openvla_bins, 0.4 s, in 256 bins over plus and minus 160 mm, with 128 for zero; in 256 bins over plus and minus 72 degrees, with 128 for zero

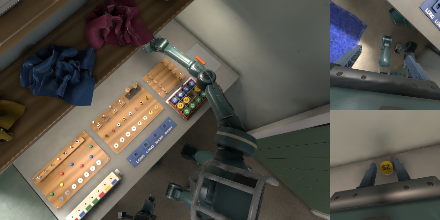R -119 -407 1297, -50 -32 80, 70 -69 17, 44. L -79 438 934, 1 22 98, 38 -90 20, 110. Base. Camera 1239, 0 -23 -97

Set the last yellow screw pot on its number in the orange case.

127 130 137 129 128 128 69 128 128 128 128 128 128 255 128 128 128
